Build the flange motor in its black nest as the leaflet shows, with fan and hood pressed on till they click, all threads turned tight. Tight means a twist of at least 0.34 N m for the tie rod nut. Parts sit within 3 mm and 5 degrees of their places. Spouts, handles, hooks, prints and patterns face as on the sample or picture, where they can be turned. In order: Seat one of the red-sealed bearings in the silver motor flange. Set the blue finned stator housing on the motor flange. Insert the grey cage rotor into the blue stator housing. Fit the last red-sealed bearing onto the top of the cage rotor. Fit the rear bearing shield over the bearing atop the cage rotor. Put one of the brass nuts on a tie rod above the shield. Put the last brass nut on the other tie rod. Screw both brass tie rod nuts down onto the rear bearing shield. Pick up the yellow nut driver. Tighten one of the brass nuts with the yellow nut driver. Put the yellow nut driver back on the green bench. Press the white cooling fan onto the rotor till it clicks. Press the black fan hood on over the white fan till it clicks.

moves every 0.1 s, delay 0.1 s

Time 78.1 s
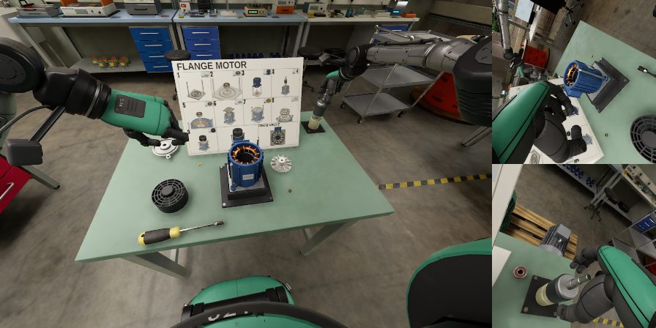C551 R580586410498600501511499599062t515508625i524585625m507585625r490540566l479539559e581519302 L455566320498593538400500494012t517472606i518434608m507456574r490460566l479461560e390570253 E491542

R500506500
R500502500
hold
Rt500502500i500497500m500497500
Rt500505500i500495500m500495500
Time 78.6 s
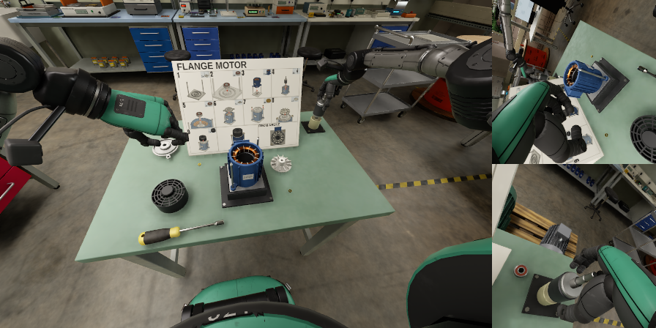C551 R580588410498600501511499599062t515508625i524585625m507585625r490540566l479539559e581521303 L455566320498593538400500494012t517472606i518434608m507456574r490460566l479461560e390570253 E491542

Ri500495500m500495500
Rt500504500i500495500m500495500
Rt500504500i500495500m500495500
Rt500504500i500495500m500495500
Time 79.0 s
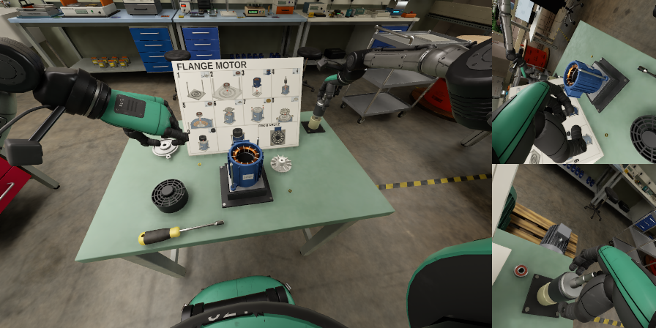C551 R580588410498600501511499599051t515513625i524579625m507579625r490540566l479539559e581521303 L455566320498593538400500494012t517472606i518434608m507456574r490460566l479461560e390570253 E491542

Rt500504500i500495500m500495500
Rt500504500i500498500m500498500
Rt500504500i500501500m500501500
Rt500506499i500497500m500496499
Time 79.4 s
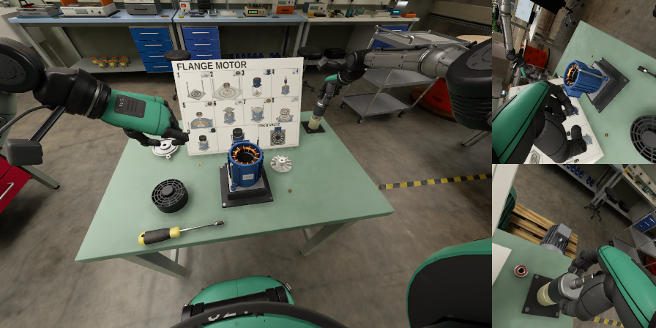C551 R580588410498600501511499599042t515518624i524575626m507575625r490540566l479539559e581521303 L455566320498593538400500494012t517472606i518434608m507456574r490460566l479461560e390570253 E491542

Rt501522495i499488498m499488496r500500498l500501498
Rt503536488i498480495m499481493r500500497l501500497
Rt504540485i498478494m499479492
Rt505541485i498478494m499478493r500500497l501501497
Rr500500497l501500498
Ri497478494l500500498
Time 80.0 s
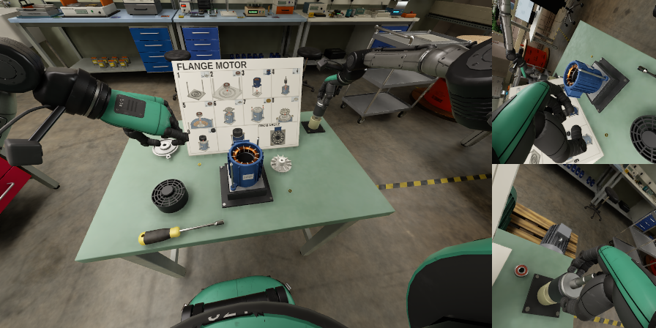C551 R580588410498600501511499599038t515520624i525573625m505573625r490540562l479539556e581521303 L455566320498593538400500494012t517472606i518434608m507456574r490460566l479461560e390570253 E491542

Rm501479492r500500497l500500498
hold
R500498500t503538486i497480495m501481493r500501497l500501498
R500496500t501530491i497484497m500485495l500501498
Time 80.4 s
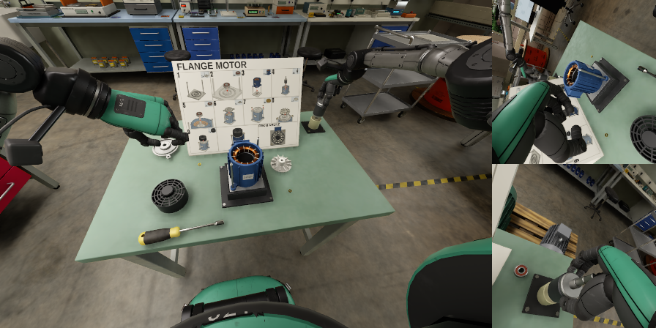C551 R580588410498600501511499599038t516520624i525573625m506573625r491540559l479539553e581521303 L455566320498593538400500494012t517472606i518434608m507456574r490460566l479461560e390570253 E491542

R500494500i497485496r499501498
R500493500t502533489i497483495m500483493l500501499
R500495499t503533489i497483495m499482493r499501499
R500493499t504534488r500502499l500501500
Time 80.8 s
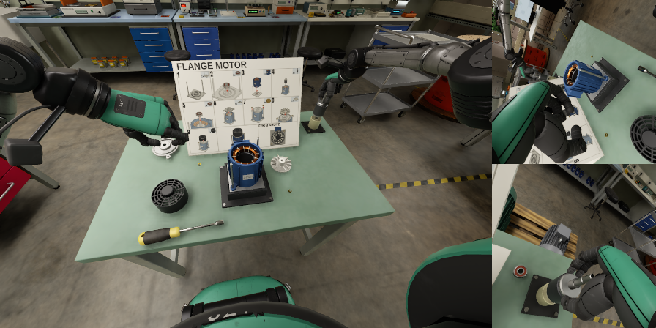C551 R580587410498600501511499599035t515522624i524571625m506572625r490541557l478541551e581520302 L455566319498593538400500494012t517472606i518434608m507456574r490460566l479461560e390570252 E491542

Ri497482495m499481493
R500493499t504535487m500480492
Rt504536486i498481494
Rt504537485
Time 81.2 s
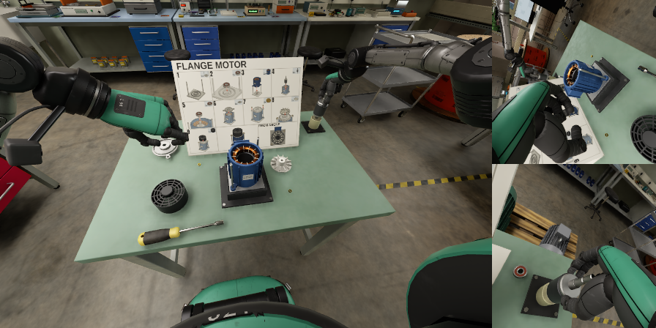C551 R580587410498600501511499599035t515522624i524571625m505572625r490543556l478542551e581520302 L455566319498593538400500494012t517472606i518434608m507456574r490460566l479461560e390570252 E491542

hold
R499497499
R499501498t504538485i497480494m500479491
R499503498
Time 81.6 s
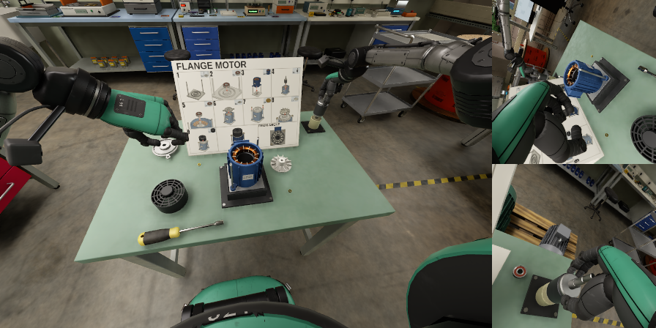C551 R580587410498600501511499599034t515522624i524571625m505572626r490543556l478542551e581520302 L455566319498593538400500494012t517472606i518434608m507456574r490460566l479461560e390570252 E491542

R500505499t503529491i497485496m500484494
R500505499t501510498i499495499m500494498
Rt500499500i500501500m500501500
Rt500499500i501501500m500502500
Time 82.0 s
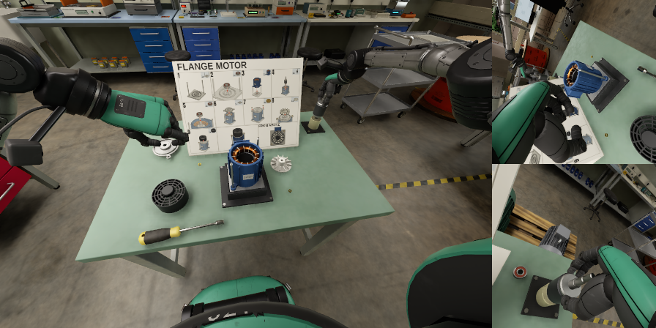C550 R580587411498600502511498599035t515522624i524572625m505572625r490543556l478542551e581521303 L455566320498592538400500494012t517472606i518434608m507456574r490460566l479461560e390571253 E491542

Rt500499500i500502500m500503500
Rt500499500i500502500m500503500
Rt501494500i500506500m500506500r500499501l500499501
Rt501492500i499509500m501506500r500500503l500498504
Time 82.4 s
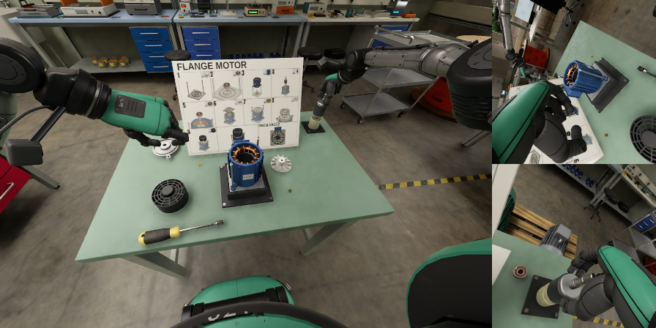C551 R580588410498600502511499599042t515519624i525575625m505576625r490543556l478542551e581521303 L455566320498593538400500494012t517472606i518434608m507456574r490460566l479461560e390570253 E491542

Ri499508500r500499504l500499503
Rt500498500i499502500m501500500r500497505l501498503
R500500499t500501500i500498500r500497504l501499504
R500502499t500502500i500497500r500498504l501499504
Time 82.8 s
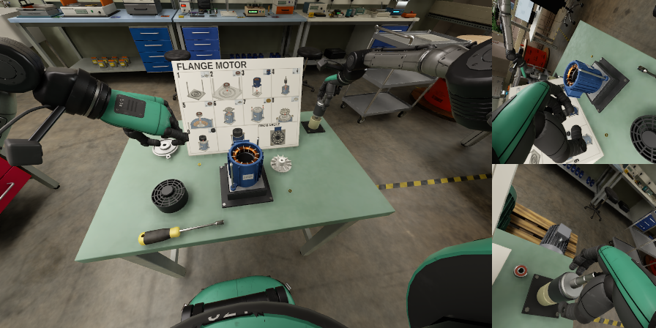C551 R580588410498600501511499599054t515512624i524582625m506580625r490540561l478539555e581521303 L455566319498593538400500494012t517472606i518434608m507456574r490460566l479461560e390570253 E491542

R500505500r500500502l500501503
R500506500r500500502l500500502e494499503
R500505500
Rr500500502
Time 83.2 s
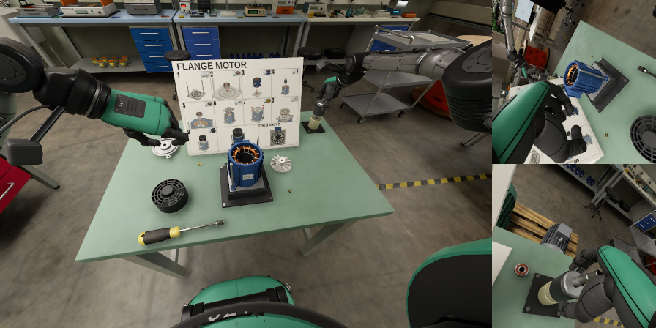C551 R580590410498600501511499599051t515514624i524580625m506579625r490540564l478539559e580521303 L455566319498593538400500494012t517472606i518434608m507456574r490460566l479461560e390570253 E491542

Rr500501501
Rt500503500i500497500m500497500r500501501
Rt500505500i500495500m500495500
R500500500i500495500m500495500
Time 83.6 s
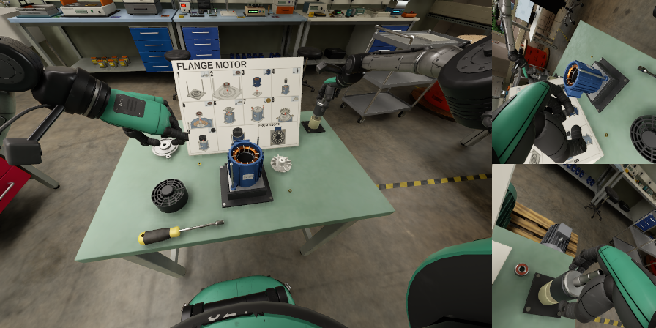C551 R580591410498600501511499599048t516515624i524578625m506578625r490540566l478539559e579521303 L455565319498593538400500494012t517472606i518434608m507456574r490460566l479461560e390570253 E491542

Rt499504500i500495500m500495500
Rt499500500i500499500m500499500
Rt501516498i499493499m500493498r500500499l501501499
Rt503532491i498486497m499486495r500500497l501500497
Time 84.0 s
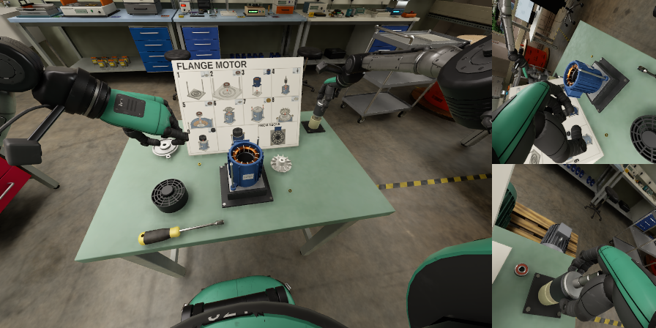C551 R580591410498600501511499599043t515517624i524575625m506575626r490540566l478539559e579521303 L455565319498593538400500494012t517472606i518434608m507456574r490460566l479461560e390570253 E491542

Rt504542485i498480495m499480493
Rt504540485r500500497l501500497
Rt504540485i498477494m500478492r500500497l501500497
hold
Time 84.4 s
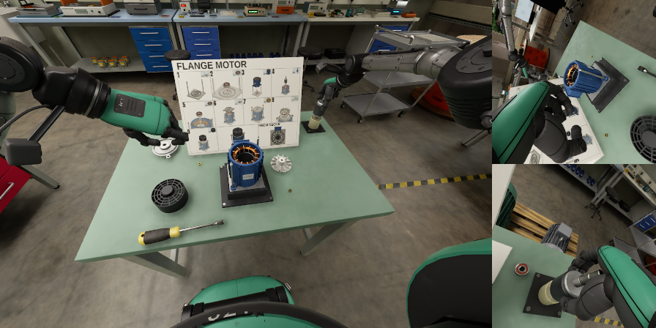C551 R580591410498600501511499599038t516521624i524574625m506574625r490540563l479539556e579521303 L455565319498593538400500494012t517472606i518434608m507456574r490460566l479461560e390570253 E491542

Rr500500497l500500498
hold
R500499500t504541484r500501497l500501498
R500496500
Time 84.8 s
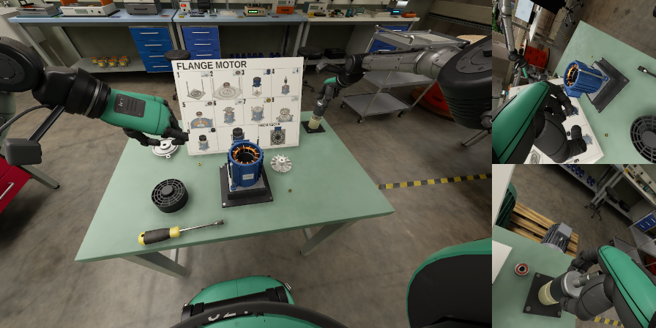C551 R580591410498600501511499599038t515520624i525573625m506573625r491540559l479539553e579521303 L455565319498593538400500494012t517472606i518434608m507456574r490460566l479461560e390570253 E491542

R500493500
R500489500r499501498l500501499
R500485500
R499482500
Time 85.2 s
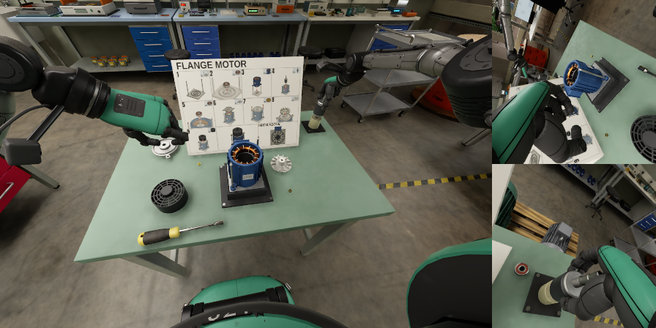C551 R580589409498600500511500599038t515520624i525573625m506573625r490541557l479541552e579520302 L455565319498593538400500494012t517472606i518434608m507456574r490460566l479461560e390570252 E491542

R499482499r500501499l500501499
R499480499
R500482499
R500487499
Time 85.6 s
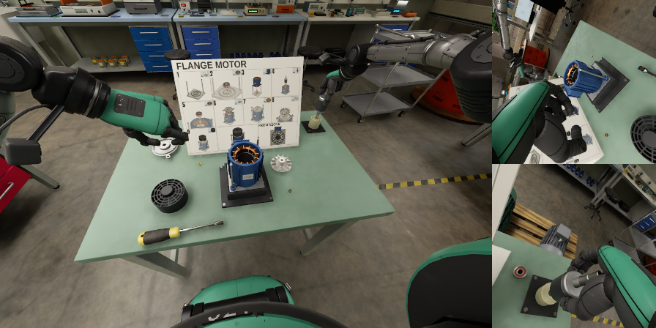C551 R580583410498600501511499599038t515520624i525573625m506573625r490542556l478542551e580517302 L455565319498593538400500494012t517472606i518434608m507456574r490460566l479461560e390570252 E491542

hold
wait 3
R499494498
hold
R499494498
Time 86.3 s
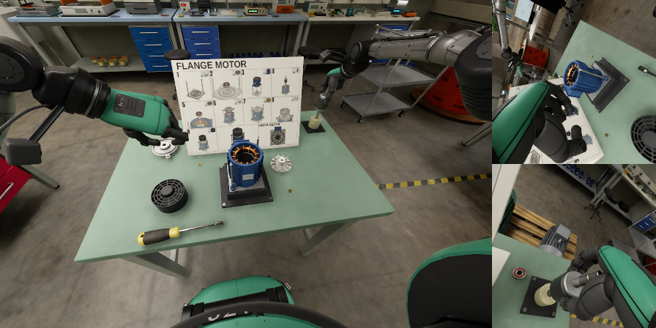C551 R580583409498600501511499599038t515520624i525573625m506573625r490542556l478542551e580517302 L455565319498593538400500494012t517472606i518434608m507456574r490460566l479461560e390570252 E491542

hold
hold
hold
R499489498
R499483498
